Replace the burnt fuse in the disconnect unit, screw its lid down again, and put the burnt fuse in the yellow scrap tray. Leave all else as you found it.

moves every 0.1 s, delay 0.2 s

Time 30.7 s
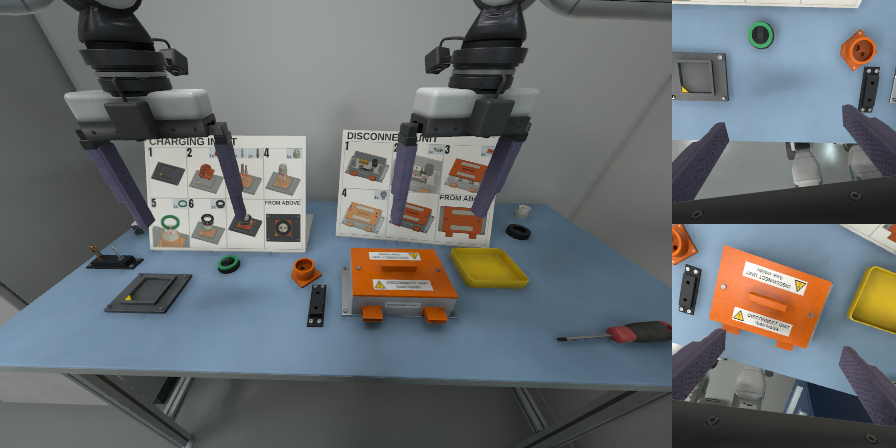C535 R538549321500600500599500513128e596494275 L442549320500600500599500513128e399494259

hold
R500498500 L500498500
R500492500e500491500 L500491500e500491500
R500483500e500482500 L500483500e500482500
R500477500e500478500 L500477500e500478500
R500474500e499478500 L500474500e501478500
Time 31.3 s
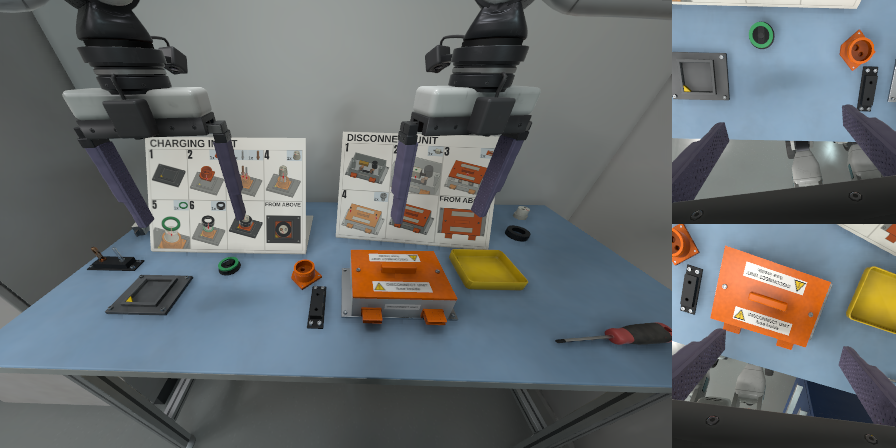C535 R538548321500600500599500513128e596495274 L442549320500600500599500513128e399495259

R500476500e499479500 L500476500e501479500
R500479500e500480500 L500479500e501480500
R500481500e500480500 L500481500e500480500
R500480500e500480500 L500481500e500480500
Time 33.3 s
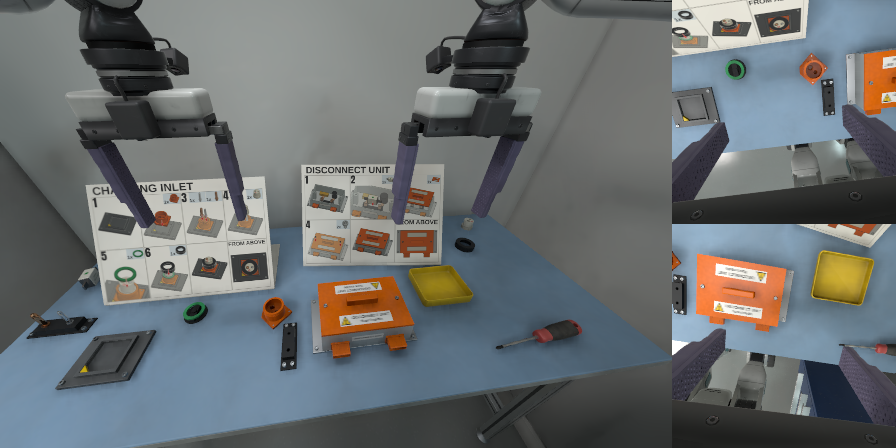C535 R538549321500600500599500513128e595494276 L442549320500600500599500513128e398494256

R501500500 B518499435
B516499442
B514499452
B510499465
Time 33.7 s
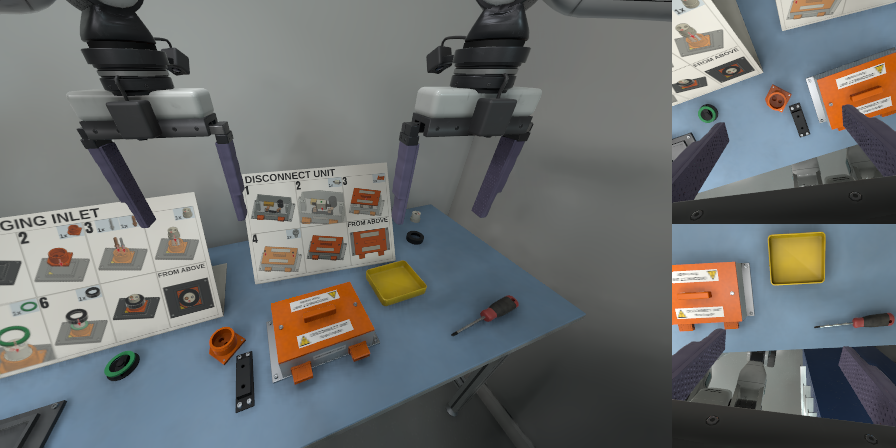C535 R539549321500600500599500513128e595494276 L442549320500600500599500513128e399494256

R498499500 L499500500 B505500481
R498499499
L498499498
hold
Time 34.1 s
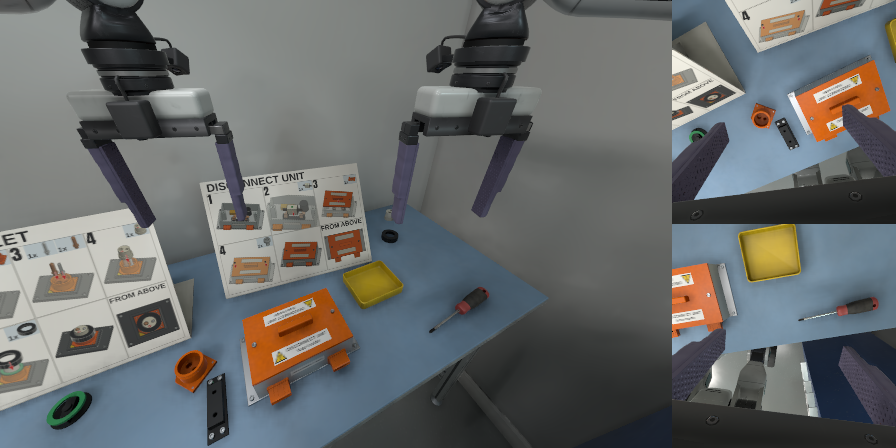C535 R538548321500600500599500513128e596494274 L442549320500600500599500513128e399494259

hold
hold
hold
hold
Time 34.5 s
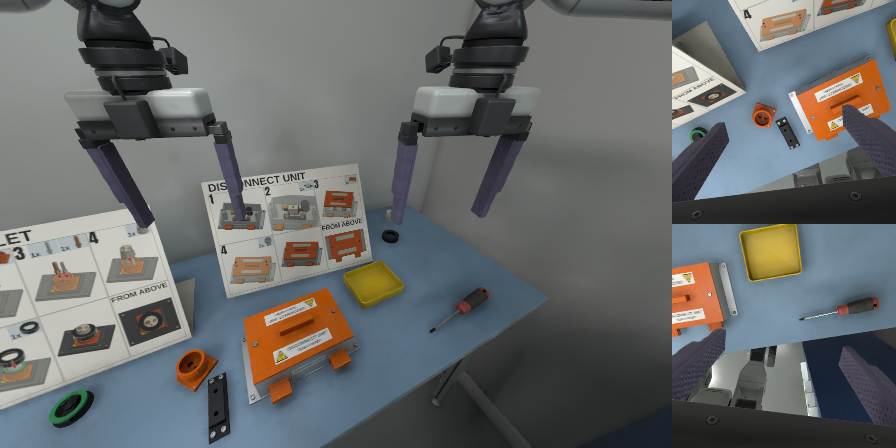C535 R538548321500600500599500513128e596494274 L442549320500600500599500513128e399494259

R509512502500487500460 L508502502501514497460
R519526505500472500460 L517503503502528494460
R527536507500462500460e524526501 L524505505504539491460e495512507
R532541507500455500500e526529498 L528506505506546490500e494515508
R534544507500452500500e526531496 L529506505509548489500e494517510
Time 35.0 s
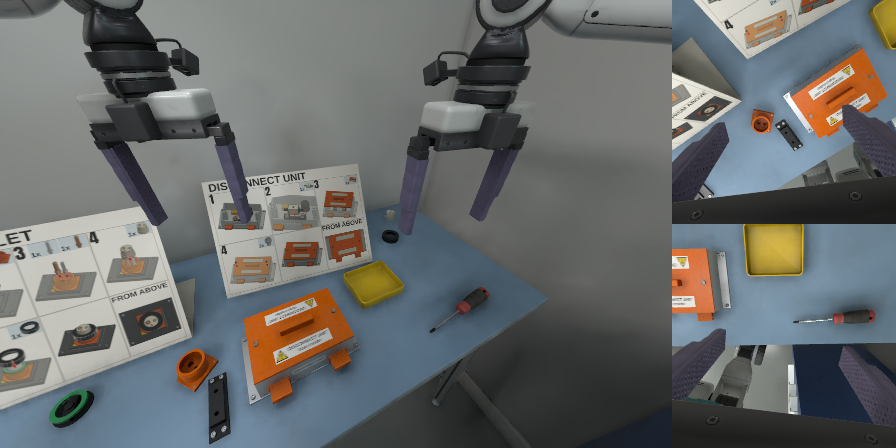C535 R542554322500600500594500534128e600498275 L446550320505600501600495492128e399496261

R534544508500451500500e524530495 L529505506511548489460e494518509
R534544508500451500460e521529493 L529505506513548489462e494519509
R533544507500451500460e519527492 L529505506516548489500e494521509
R533544508501452499464e516525491 L529504506519547490500e494522508
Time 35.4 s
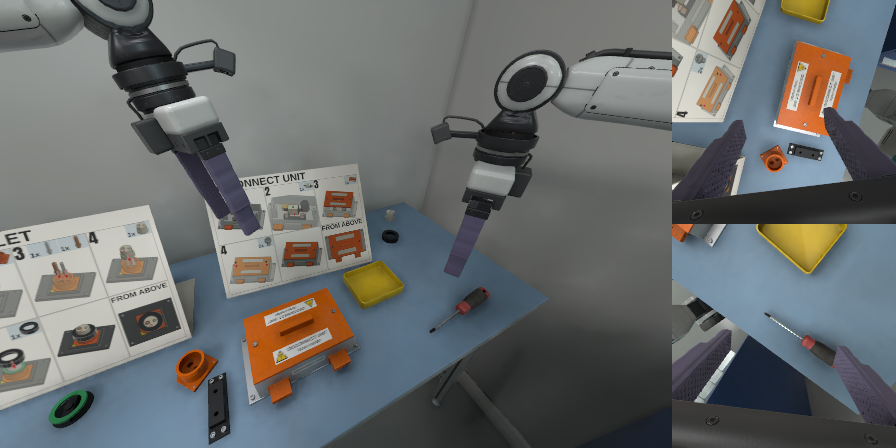C535 R557573325499600500548501587105e612512274 L458552323522597503567487427088e396503264

R533543508501453499500e514522491 L530504505521546490500e495522508
R527535506500461500500e511517492 L530504505523545490500e496523508
R520526504500471500500 L529504506525544491500e497524508
R510514502501484500500 L528504505527542491500e498524508
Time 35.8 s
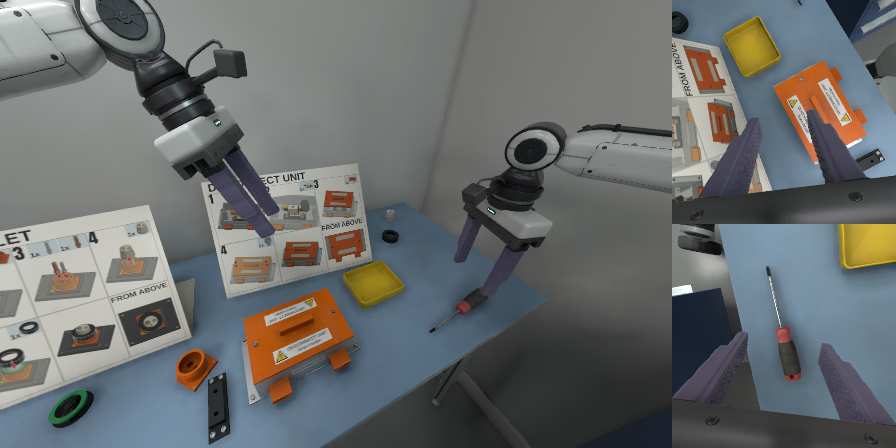C535 R572593328500600500477500597069e619523270 L472554325541591506500506400052e394512268

R503503501 L529504505529541491500e499524507
L528504505531540492500e500525507
L528504506532538493500e503524508
L523503505528530494500
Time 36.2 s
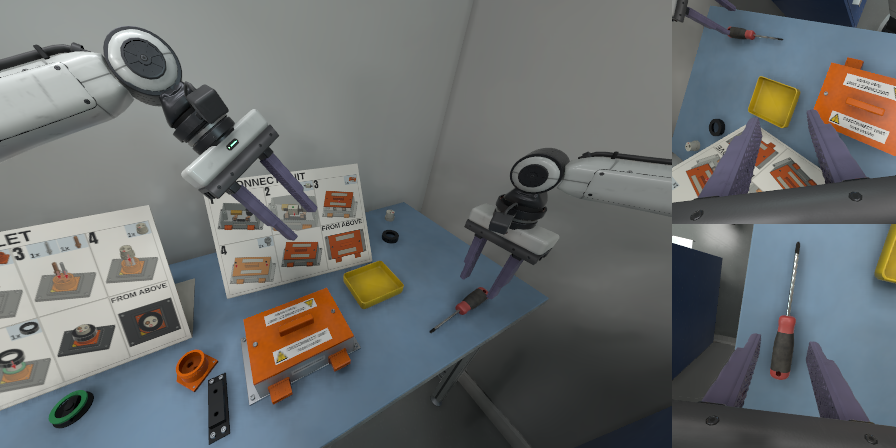C535 R577600329500600500451500587052e621527268 L485556327558581508445547431052e393523272

L517502503521521496500
L508501501511511498500
L503500500503504499500
L500500501
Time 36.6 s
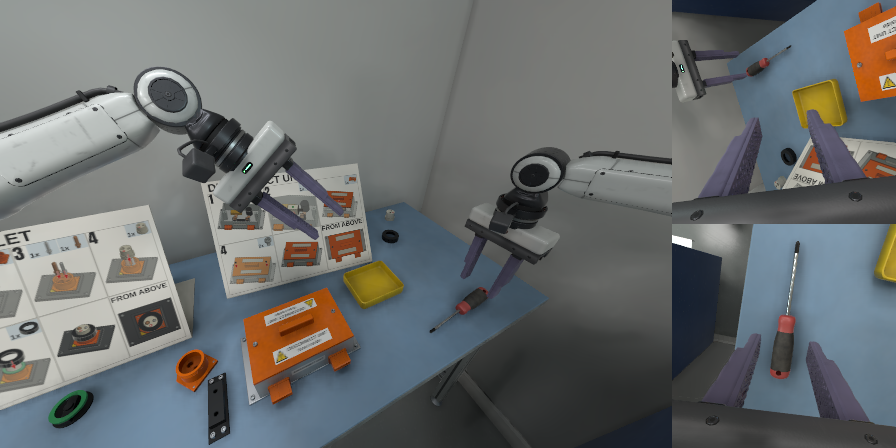C535 R577600329500600500451500587052e621526268 L495557329569572510430570486052e395532275

hold
R500502500500500500488
R499512500
R498523500500499500500
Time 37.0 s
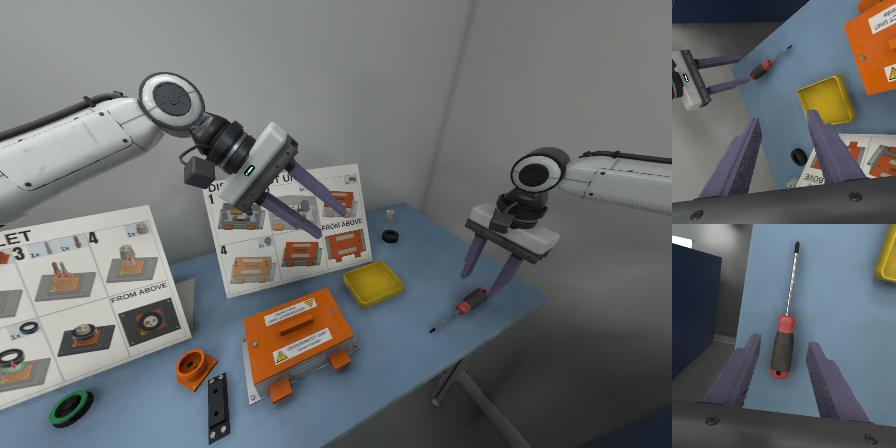C535 R577600329500600500451500587052e621526268 L495558329570571509430571491052e395533275

R498530501
R498533501500499499500
R499532500
R498528500
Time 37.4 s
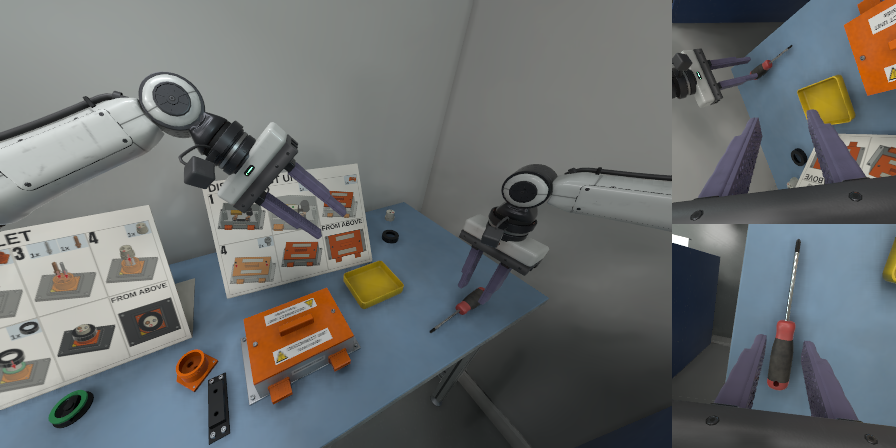C535 R576609329500600500451500587040e620529270 L495558329570571509430571491052e395533275

R499520500
R500513500e498502503
R500507500e499498501
hold
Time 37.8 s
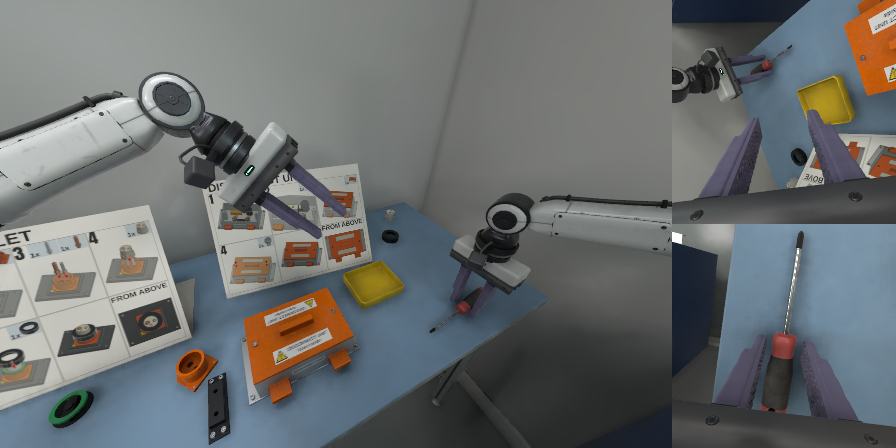C535 R576621329501600500450501587040e619532272 L495558329570571509430571490052e395533275

hold
hold
R500500501500500500460
hold
R500500500
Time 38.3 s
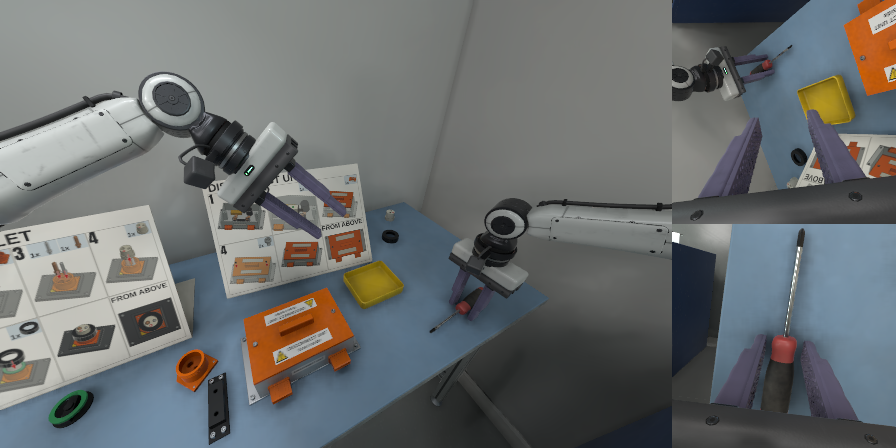C535 R576623329501600500450500587040e619532273 L495558329570571509430571490052e395533275

hold
hold
hold
R500497500
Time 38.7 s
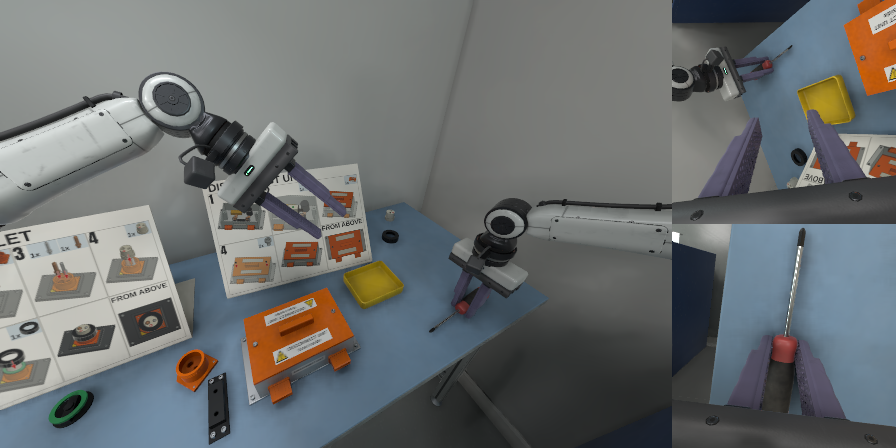C535 R576623330501600500450500587027e619532273 L495558329570571509430571490052e395533275

R500483500
R499466500500502501500
R492455500499513503500
R484454500498527505500
R477468501496538507500e495487503 L500500500
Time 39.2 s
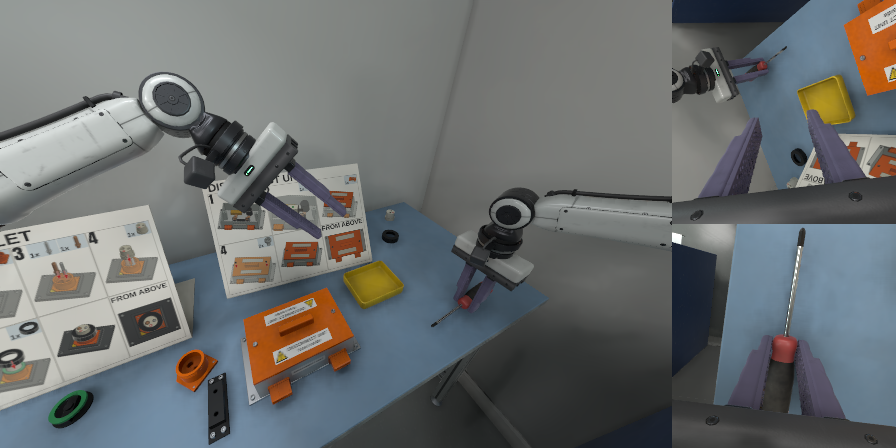C535 R576615330500600500451500587027e620530271 L495558329570571509430571490052e395533275

R472483501495546508500
R471489501493549508500
R471490501491549509500
R470490501489549509500e495495505
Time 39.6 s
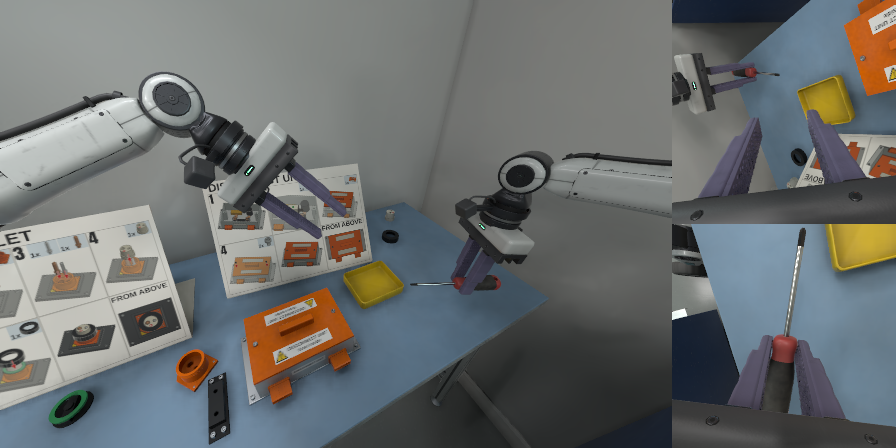C535 R566600330490599499504502600027e619526271 L495557329570571509430571490052e395533275

R470490501487549509500e495493504
R471490501485548509500e495495504
R471490501484547508500e496498504
R471489501482546508500e495497505
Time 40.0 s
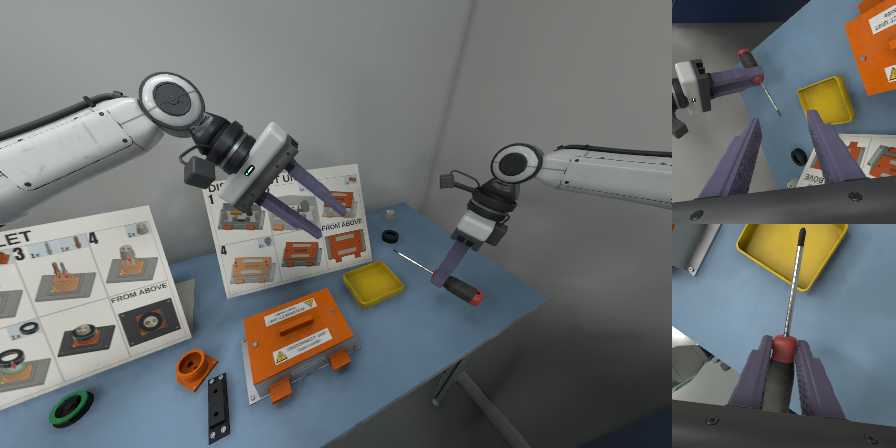C535 R553596330474597496570522568027e616524274 L496558329570571509430571491052e395533275

R471489501480546508500e495495504
R471488501478546507500e494495505
R471489501476544507500e494496505
R471489501474543507500e495500505
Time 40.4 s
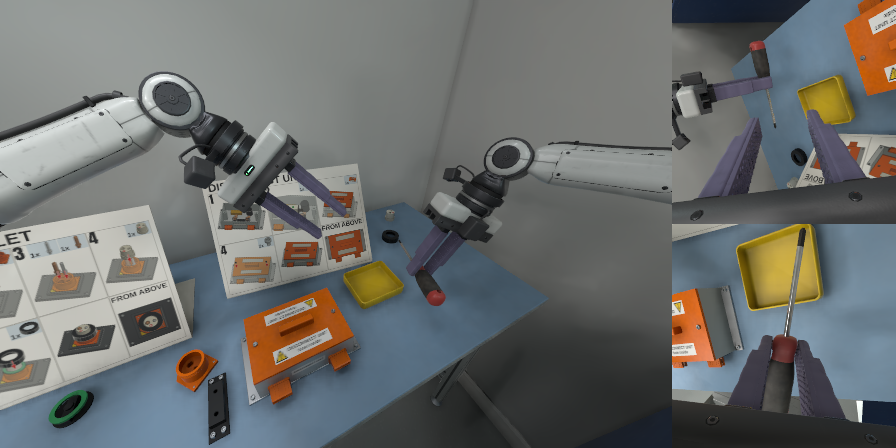C535 R540591331459591494591541498027e614522276 L495557329570571509430571490052e395533275

R471489501472542507500e496503505
R472489501471541506500e495502506
R473489501471539505500e496503505
R477490500475532504500
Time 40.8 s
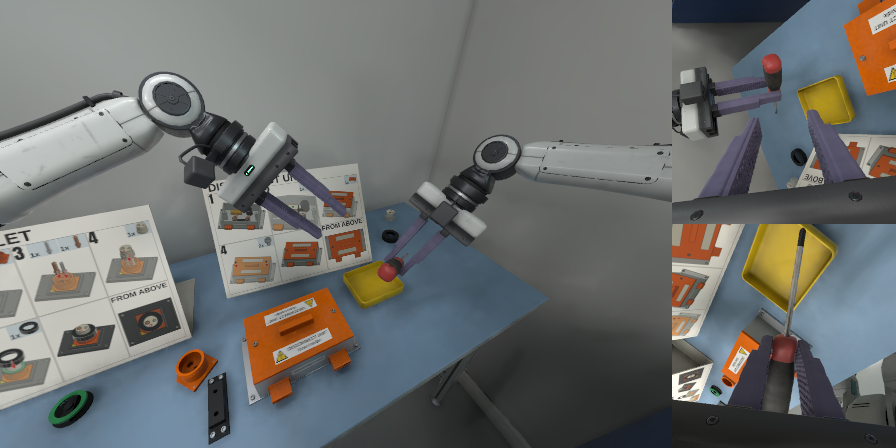C535 R527586332445583492561534428027e611521279 L495557329570571509430571490052e395533275

R483493501481523503500
R491496501489512502500e499504502
R498499500497504501500
hold
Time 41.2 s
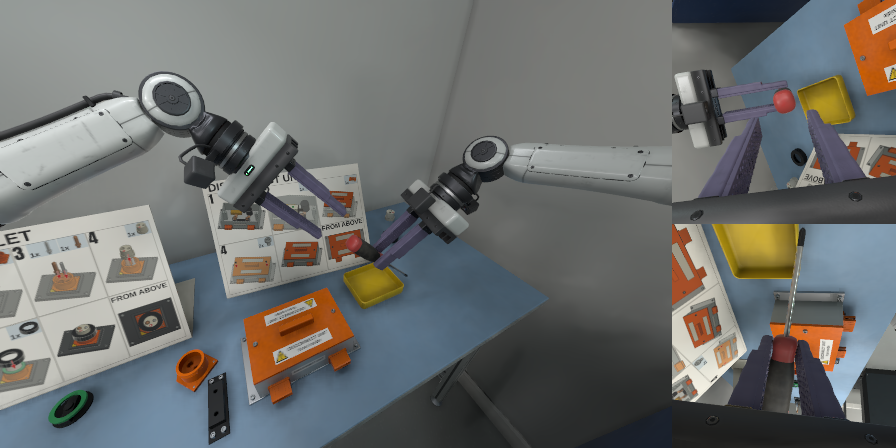C535 R517582332435576491517503401027e609522281 L495557329570571509430571490052e395533275

hold
L508510501501500499500
R500500500 L518520502
L525526503
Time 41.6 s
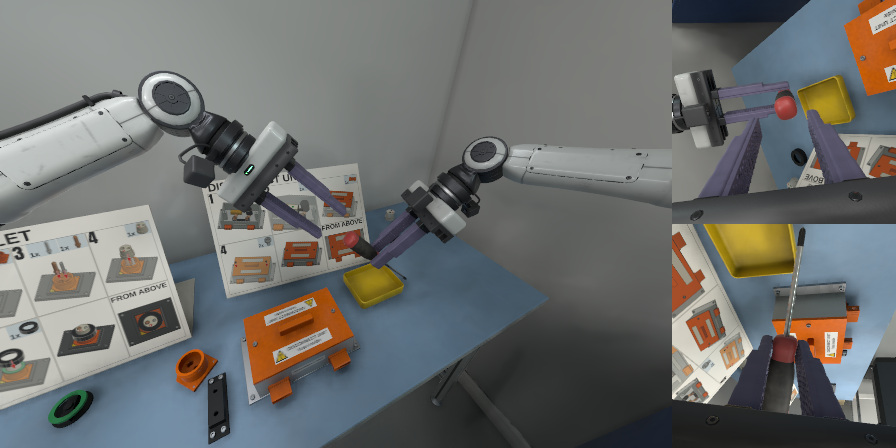C535 R516582332434575491513500401027e609523281 L495557329570571509430571490052e395533275

L527528504e516508510
L527528505e517508510
L525525504e515509508
L520519502
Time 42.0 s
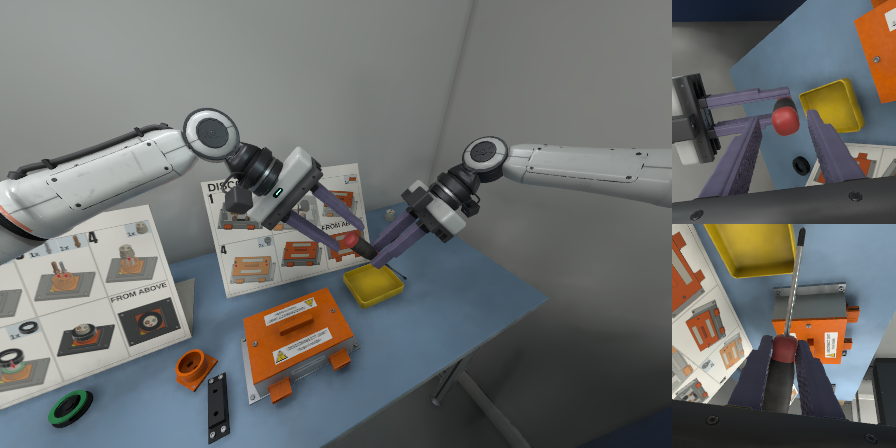C535 R516582332434575491513500401027e609523281 L506568330571570509430571491052e400537279

L513513502
L506506502
hold
L500500500
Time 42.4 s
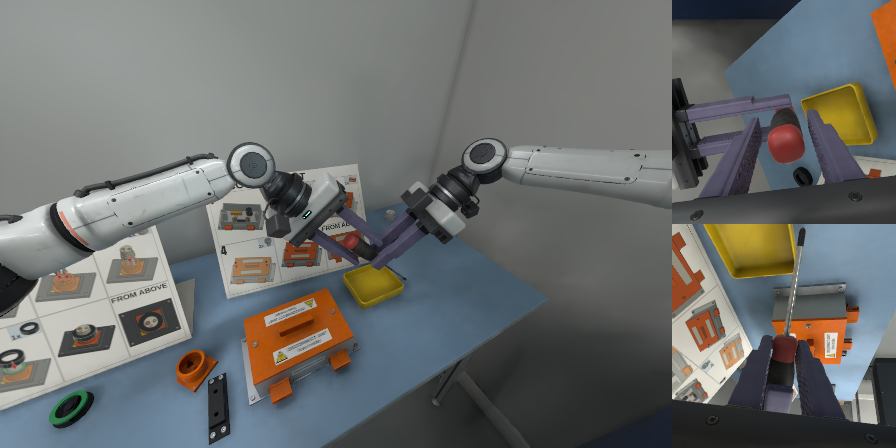C535 R516583332434575491513500401027e609523281 L514577332571570509430571491052e407541282

hold
L500500500500500500460
L500500500500500500460
L500500500500500500460
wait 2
L500499500500500500469
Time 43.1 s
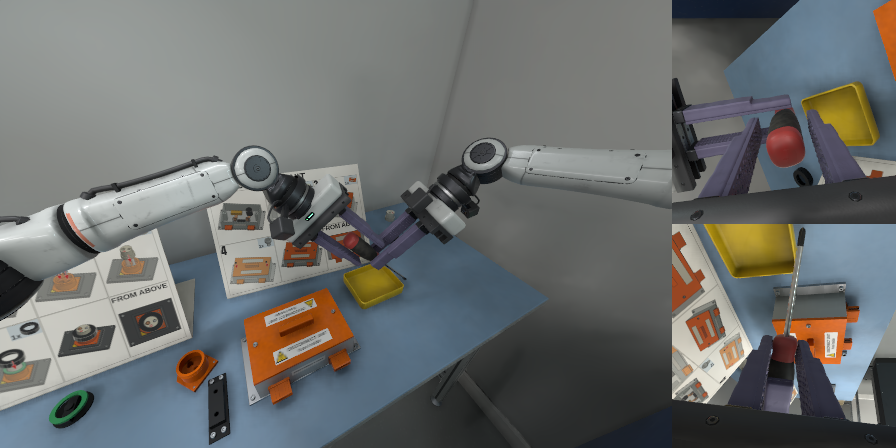C535 R516582332434575491513500401027e609523281 L515578332571570510430571491052e407541282

hold
hold
L501499500500500499500
hold
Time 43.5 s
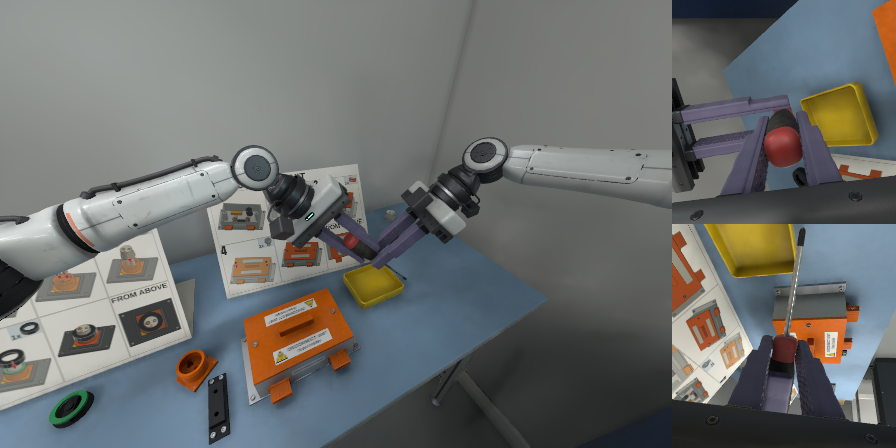C535 R516582332434575491513500401027e609523281 L515578332570570510430571491029e407541282

hold
L500499500
hold
hold
R499501500500500500525
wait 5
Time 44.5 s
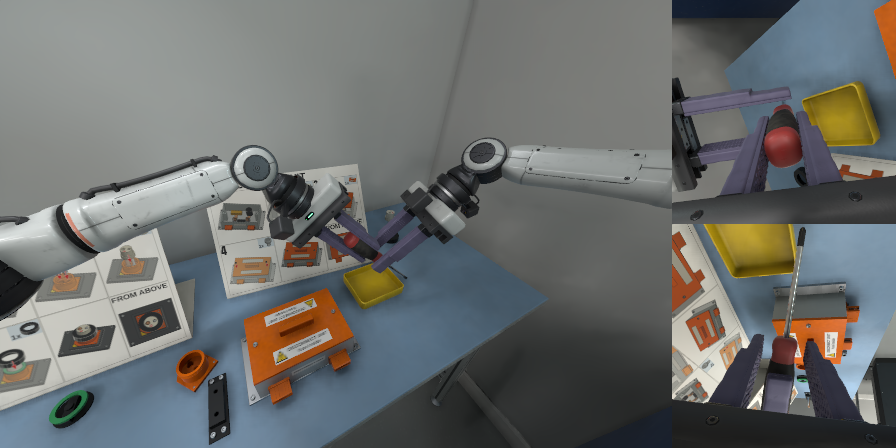C535 R516583332434575491513500401052e609523281 L515577332571570510431572491029e407541282

R505494500
R513485502
R522475504 L500500499
R529467504
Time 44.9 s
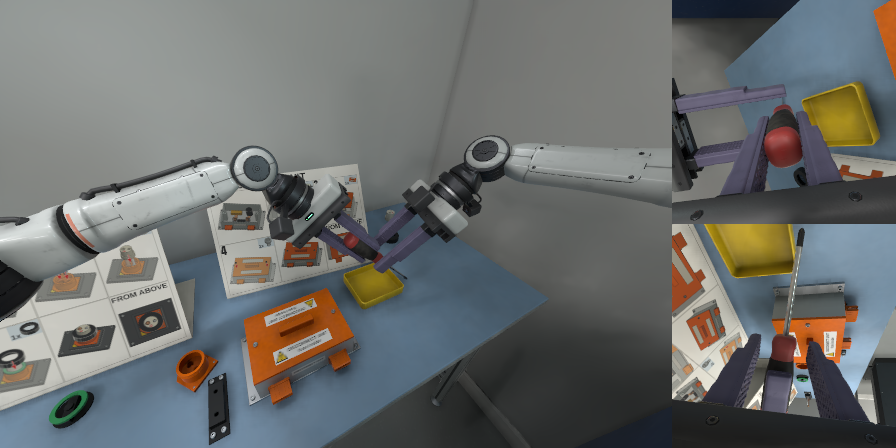C535 R518581332434575491514500401052e609523281 L515578332571570510431572491029e407541282

R528467503 L500500500
R522474503
R514484502
hold
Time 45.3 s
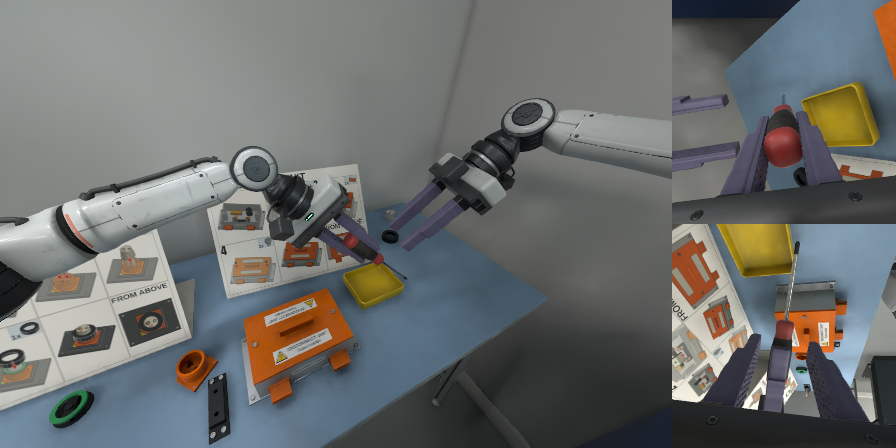C535 R529567334434575492513501401052e613521276 L515578332571570510431571491029e407541282

hold
hold
hold
R508496499502498494490 L496496496504504506500
R516492496505496488500 L490492492507510513500
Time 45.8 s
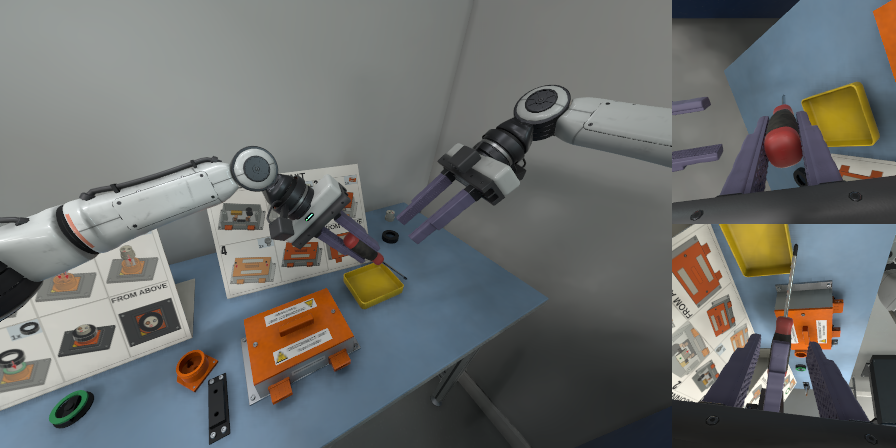C535 R532565334434575491513500401052e614520275 L515578332571570510431571491029e407541282

R522487494507494483500e494479496 L486488489509515519500
R527486493507492480500e491476496 L484486487510517522500
R528485493507491478500e489476497 L483485487509519523500
R528485493507491477500 L483484487507520523500
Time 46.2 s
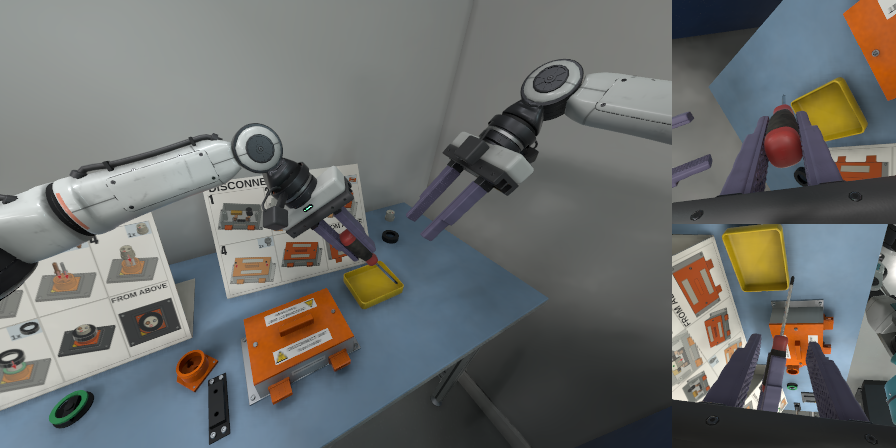C535 R538561333448585493519504402042e613515274 L511575329559580508419558508029e410534283

R528484493506491477500 L482484487504520523500e528468500
R528484494504491478500 L482485487503521523500e528471498
R523486495503492482500 L482486487502522522500e529476498
R517489496502494487500 L483490487500521520500e527482498
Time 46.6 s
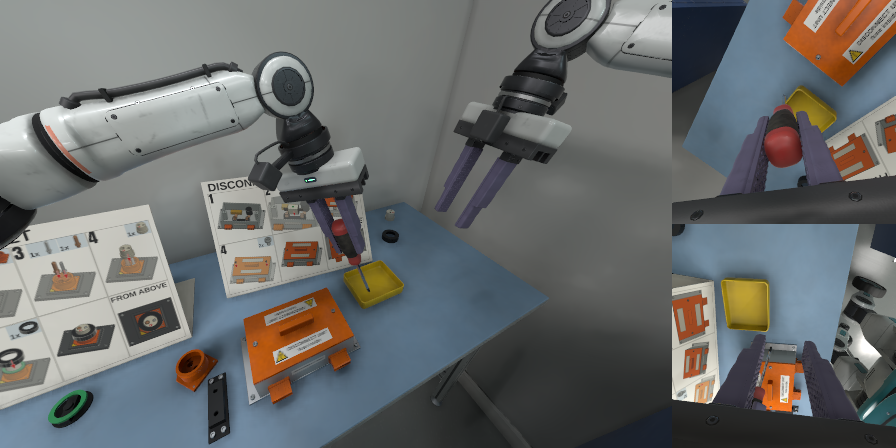C535 R550554329479598498534505406042e608505272 L503567323529596504411525539029e420519283

R509494498501497492500 L489504491499515513500
L495517496500507506500
L497515499500503502500
hold
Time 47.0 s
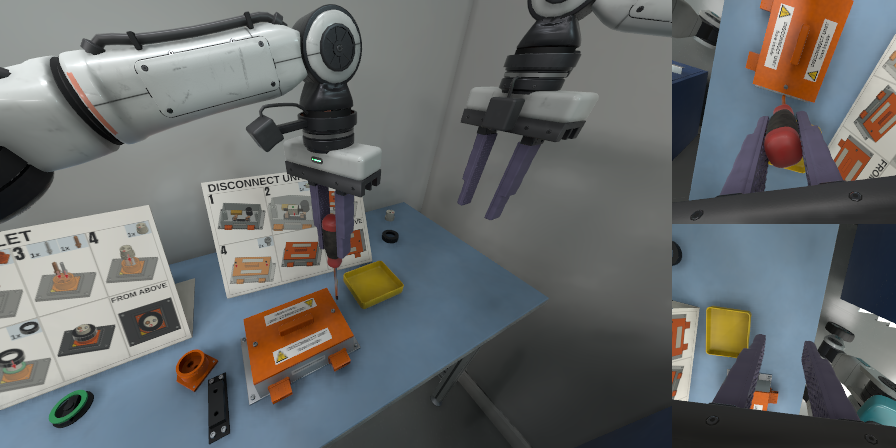C535 R558549328500600500543500410042e605500272 L496564318502600501423501564029e430512283

hold
hold
L501503501
L501507501
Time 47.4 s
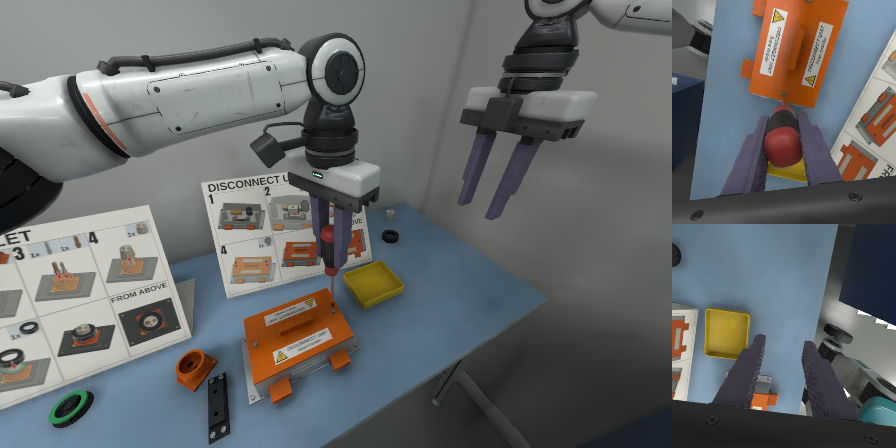C535 R558549328501600500543500410042e605500272 L496568318500600501425499566029e430514283

L501508500
L500506500
L500505500
L500505500
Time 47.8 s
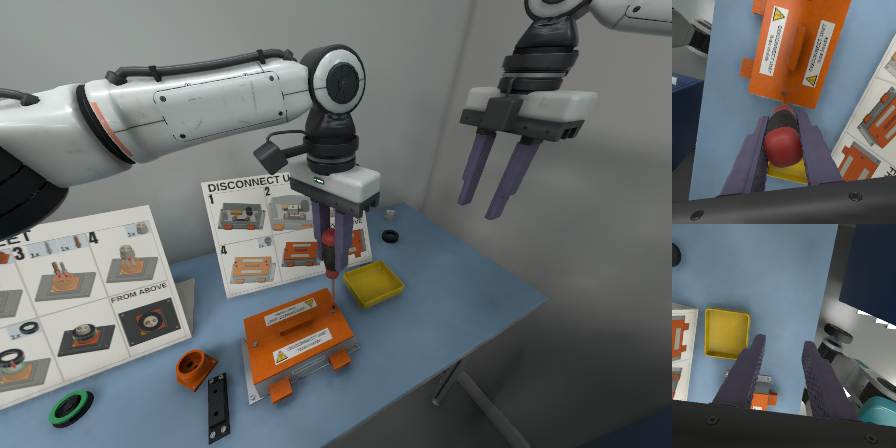C535 R558549328501600500543500410042e605500272 L496571318500600501425500566029e430515283

R501500500 L500503500
hold
hold
hold
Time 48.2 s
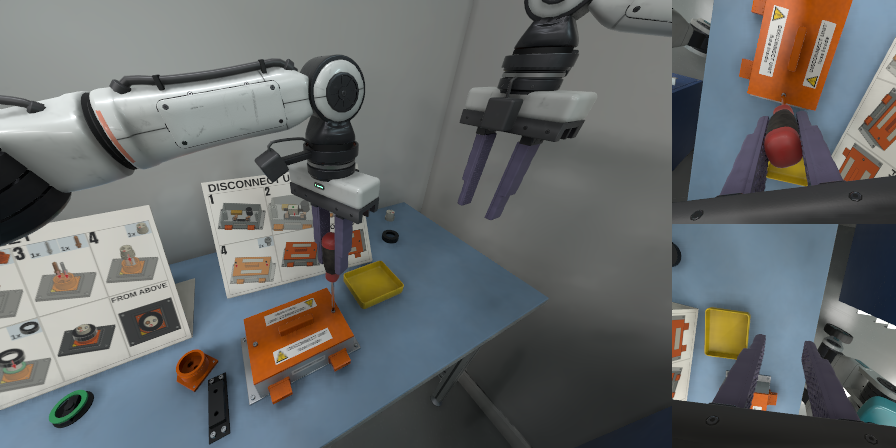C535 R558549328501600500543500410042e605500272 L496572318500600501425499566029e430516284

L500503501499475500500e502496499
L501503501499450500500
L501503500500442500500e501492497
L501503499500441500500
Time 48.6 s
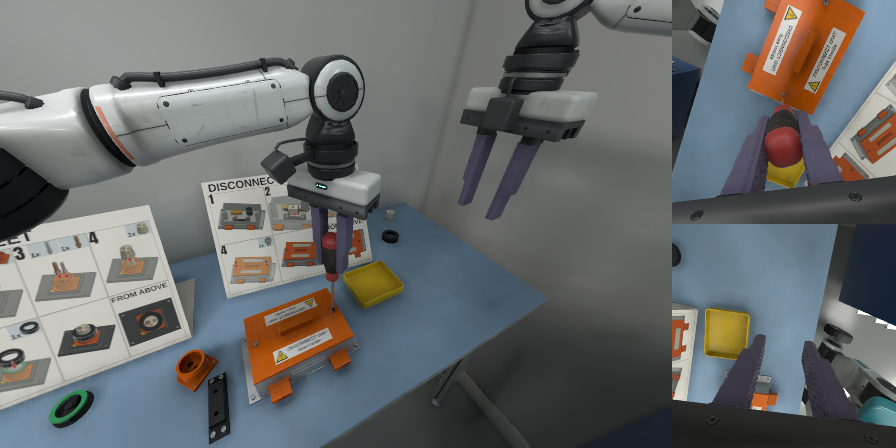C535 R558549328501600500543500410042e605500272 L496572318500600500410500544029e430515284

L500503500500441500500e500492497
L501503500500442500500
L501502500500442499500e500491496
L501502500500442499500
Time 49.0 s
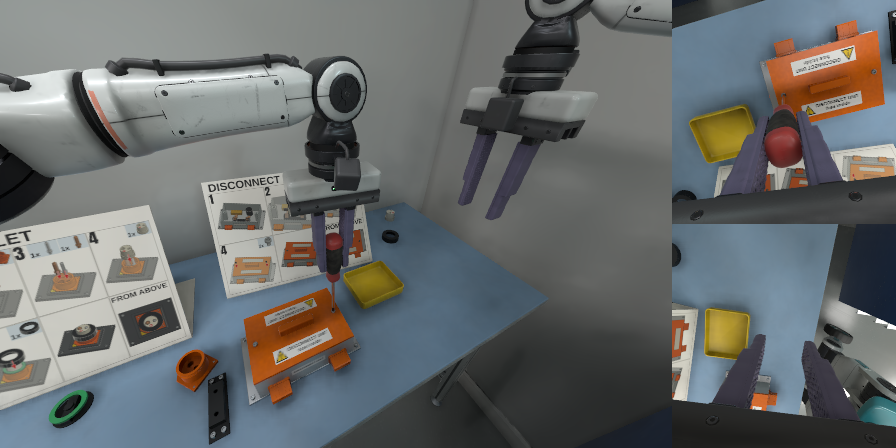C535 R558549328501600500543500410042e605500272 L496573318499600500410499457029e431512282

L501502500500441499500e501490495
L501502500500441500500
R500500500 L501502500500442500500e502490495
L501502500500442499500
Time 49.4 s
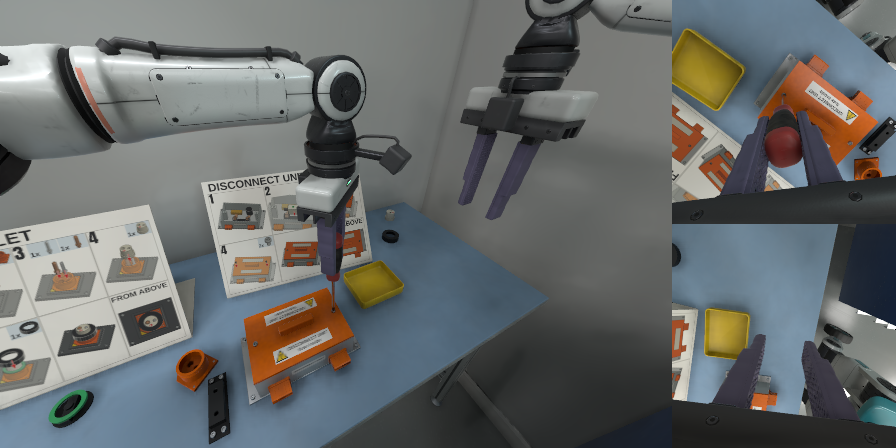C535 R558549328501600500543500410042e605500272 L496572318499600500477500403029e431507280

L501502500500441499500e503488494
L501502501500441499500
L501502501500442500500e505488493
L501502500500442500500
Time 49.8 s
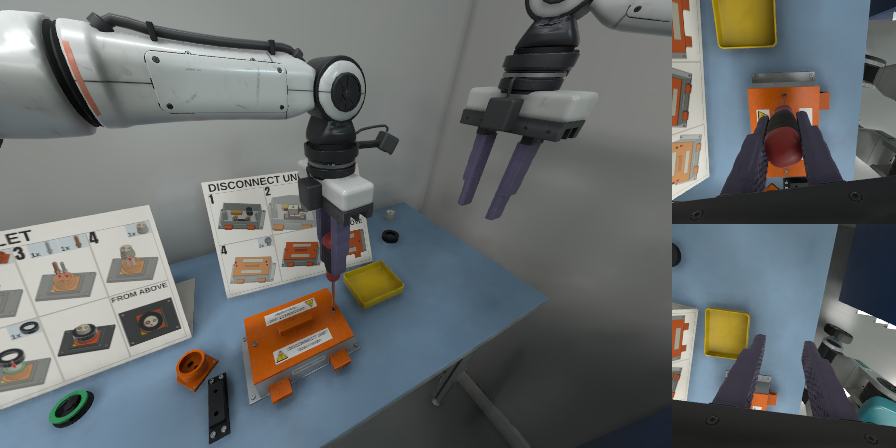C535 R558549328501600500543500410042e605500272 L496572318500600500562500421029e433502278

L501502500501442500500e506487492
L501502500501442500500
L501502501500442500500e508488491
L501502501500441500500
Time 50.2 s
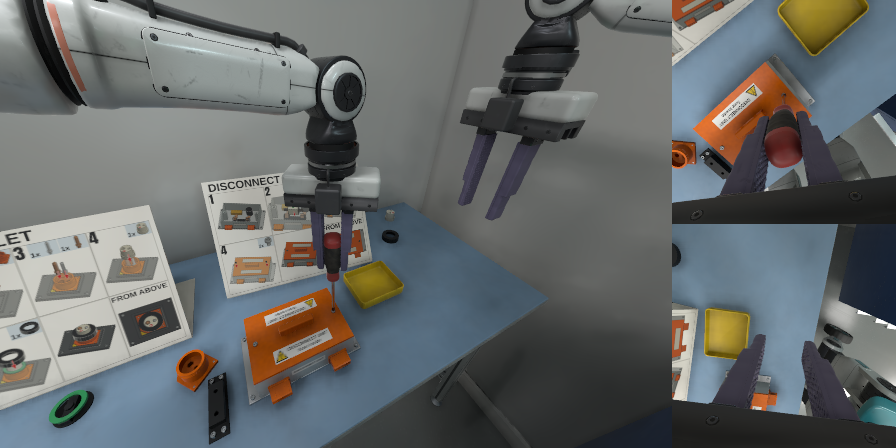C535 R558549328501600500543500410042e605500272 L496572318500600500600500499029e435497275

L500502500501441500500e504493495
L500502500501446500500e498499499
L500502501500467499500
L500502501500488499500
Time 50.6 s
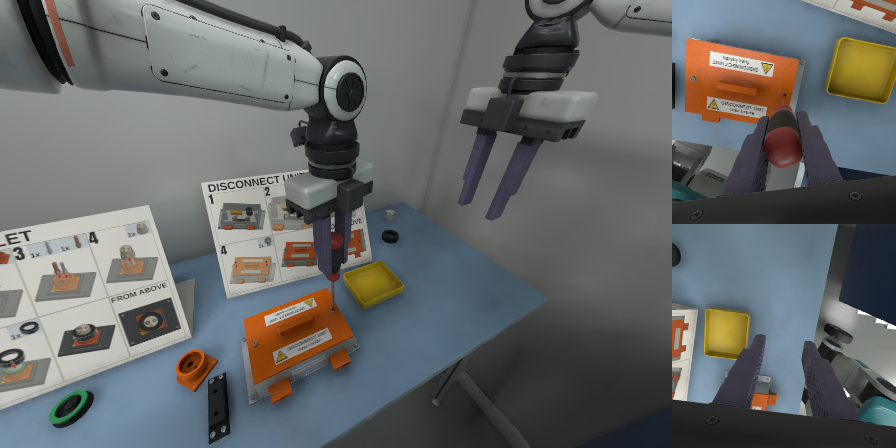C535 R558549328501600500543500410042e605500272 L496572318500600500564500577029e438493272

hold
hold
L500499500500501500500
L500496500500505500500
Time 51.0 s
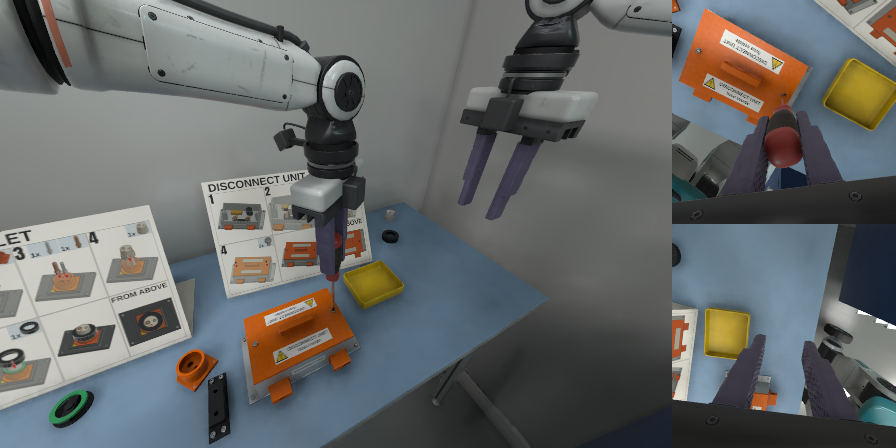C535 R558549328501600500543500410042e605500272 L496572318500600500547500588029e438493272

L500496500500525500500
L500498500500547500500
L500500501500557500500e492512508
L500500500500558500500
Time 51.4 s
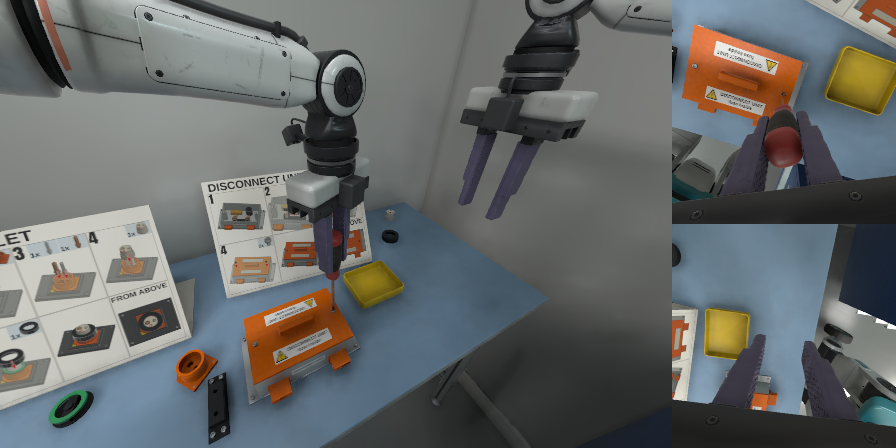C535 R558549328501600500543500410042e605500272 L496571318500600500569500572029e437494273

L500500499500557500500
L500500500500557500500e496511507
L500500500500558501500
L500499500501558501500e497511506
